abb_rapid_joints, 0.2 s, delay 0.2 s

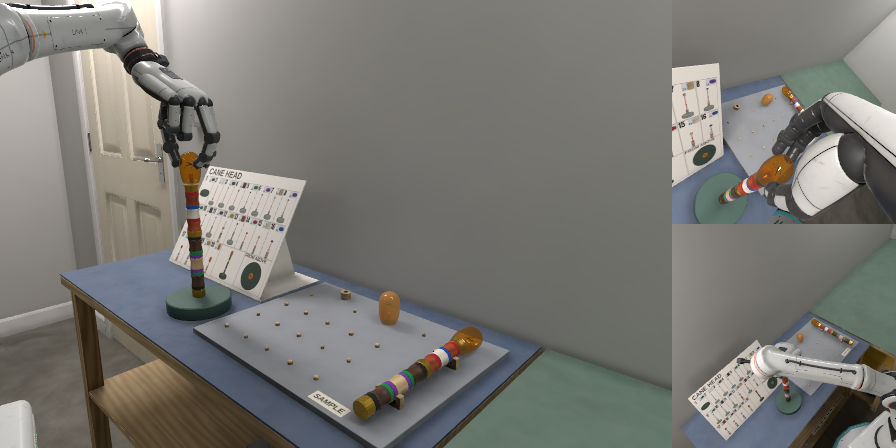R joints -47 14 64 -88 134 41, 513 285 331, 0 -1 -100, 60 -80 1, 38, tips 21 36 176, 34 96 178, 9 96 178, -14 59 80, -31 59 73. Torso joints 328. Base. Camera 220 -689 429, 54 80 -24, 83 -56 0
MoveAbsJ [-46.9,14.4,64.1,-87.8,133.8,41.3], vmax, fine, tool0;
g_MoveTo 38.1;
Set_thumb [21.3,36.5,176.5];
Set_index [34.4,95.6,178.5];
Set_middle [8.6,96.2,178.4];
Set_ring [-14.0,59.4,79.9];
Set_little [-31.1,59.3,72.6];
Set_torso [328.2];
Set_base [0.0,0.0,0.0];

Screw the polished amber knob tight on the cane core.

MoveAbsJ [-46.0,6.4,74.1,-73.6,113.0,39.9], vmax, fine, tool0;
g_MoveTo 50.2;
Set_thumb [21.3,30.5,176.5];
Set_index [33.4,102.1,178.5];
Set_middle [8.6,102.2,178.4];
Set_ring [-14.0,57.3,88.3];
Set_little [-30.2,56.1,79.9];
Set_base [0.0,-0.1,0.0];
